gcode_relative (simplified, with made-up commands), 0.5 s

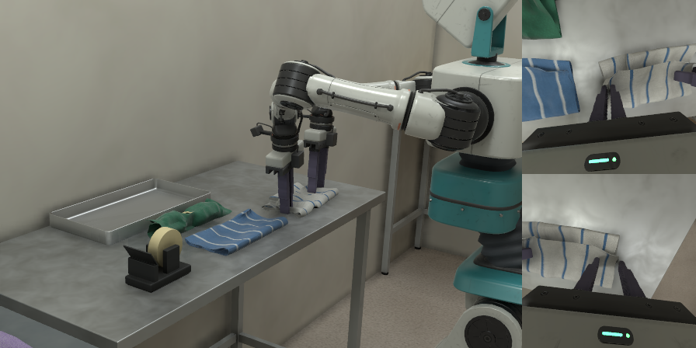R 547 -136 838, -1 7 -100, 13 -99 -7, 46. L 517 67 837, 2 -16 -99, 12 -98 16, 8. Base. Camera -417 1601 1446, 53 -80 -28, -83 -56 3

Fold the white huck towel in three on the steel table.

T1 G91 G1 X0.5 Y-0.2 Z-3.7
T2 G91 G1 X0.0 Y0.0 Z0.0 A0.0 B0.0 C0.0 S7.7
